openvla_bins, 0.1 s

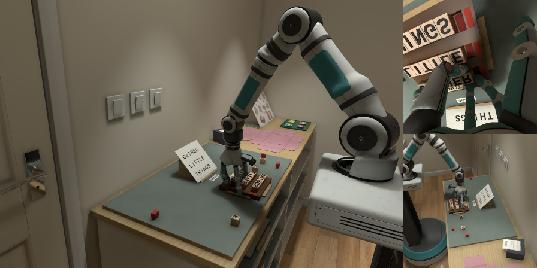R 131 195 1125, 4 94 34, -98 -3 20, 22, tips 0 -20 147, 105 -34 135, 10 14 146, -11 17 147, -109 -36 133. Base. Camera 566, 3 -95 -30

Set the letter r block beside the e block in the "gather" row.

128 128 128 128 128 128 38 128 127 127 128 128 128 128 128 128 128 130 128 128 128 128 128 128 128
